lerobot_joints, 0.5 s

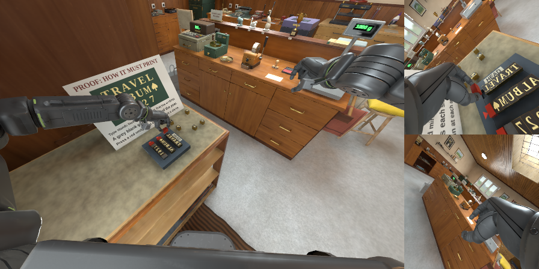R joints 119 72 -103 125 50 -61 65, 545 -267 316, 47 0 -88, 88 0 47, 19, tips 12 18 104, 13 61 105, 6 37 63, -9 34 55, -18 33 50. L joints 104 54 -122 104 86 -31 11, 544 196 79, 0 -1 -100, -76 65 0, 8, tips 13 -26 104, 13 -54 105, 6 -38 52, -9 -35 47, -18 -35 43. Torso joints 730. Base. Camera 131 3 536, 65 3 -76, 5 -100 0
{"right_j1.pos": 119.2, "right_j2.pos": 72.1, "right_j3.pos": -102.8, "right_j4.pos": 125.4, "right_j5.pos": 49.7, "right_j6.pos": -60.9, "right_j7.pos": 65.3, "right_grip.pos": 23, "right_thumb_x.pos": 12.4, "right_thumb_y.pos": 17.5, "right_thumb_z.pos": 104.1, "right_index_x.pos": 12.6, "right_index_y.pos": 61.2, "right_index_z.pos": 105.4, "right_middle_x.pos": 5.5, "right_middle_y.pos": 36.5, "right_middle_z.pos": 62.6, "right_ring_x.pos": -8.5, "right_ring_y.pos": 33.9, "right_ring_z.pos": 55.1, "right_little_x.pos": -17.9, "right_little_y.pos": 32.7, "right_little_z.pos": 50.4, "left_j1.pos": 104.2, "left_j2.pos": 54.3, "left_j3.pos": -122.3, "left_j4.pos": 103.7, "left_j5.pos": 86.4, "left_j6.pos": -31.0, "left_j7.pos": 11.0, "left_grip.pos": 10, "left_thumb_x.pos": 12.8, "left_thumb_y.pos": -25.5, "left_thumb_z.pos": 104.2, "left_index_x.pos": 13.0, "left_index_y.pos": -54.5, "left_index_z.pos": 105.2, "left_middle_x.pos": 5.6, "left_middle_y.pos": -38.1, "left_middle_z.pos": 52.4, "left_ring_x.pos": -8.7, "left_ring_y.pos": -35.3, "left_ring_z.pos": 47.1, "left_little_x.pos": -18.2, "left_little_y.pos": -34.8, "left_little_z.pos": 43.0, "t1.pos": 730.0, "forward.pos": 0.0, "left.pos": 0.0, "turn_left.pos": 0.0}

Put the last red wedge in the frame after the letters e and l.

{"right_j1.pos": 119.2, "right_j2.pos": 72.1, "right_j3.pos": -102.7, "right_j4.pos": 125.4, "right_j5.pos": 49.7, "right_j6.pos": -61.0, "right_j7.pos": 65.4, "right_grip.pos": 24, "right_thumb_x.pos": 12.5, "right_thumb_y.pos": 17.4, "right_thumb_z.pos": 104.1, "right_index_x.pos": 12.3, "right_index_y.pos": 61.4, "right_index_z.pos": 105.3, "right_middle_x.pos": 5.5, "right_middle_y.pos": 36.6, "right_middle_z.pos": 62.7, "right_ring_x.pos": -8.6, "right_ring_y.pos": 33.9, "right_ring_z.pos": 55.3, "right_little_x.pos": -17.2, "right_little_y.pos": 32.9, "right_little_z.pos": 50.0, "left_j1.pos": 102.6, "left_j2.pos": 51.4, "left_j3.pos": -123.0, "left_j4.pos": 101.4, "left_j5.pos": 86.2, "left_j6.pos": -32.9, "left_j7.pos": 11.6, "left_grip.pos": 0, "left_thumb_x.pos": 14.4, "left_thumb_y.pos": -39.6, "left_thumb_z.pos": 100.0, "left_index_x.pos": 14.7, "left_index_y.pos": -41.0, "left_index_z.pos": 100.6, "left_middle_x.pos": 5.7, "left_middle_y.pos": -38.1, "left_middle_z.pos": 52.3, "left_ring_x.pos": -8.9, "left_ring_y.pos": -35.5, "left_ring_z.pos": 46.8, "left_little_x.pos": -17.7, "left_little_y.pos": -34.0, "left_little_z.pos": 43.5, "t1.pos": 730.0, "forward.pos": 0.0, "left.pos": 0.2, "turn_left.pos": 0.0}
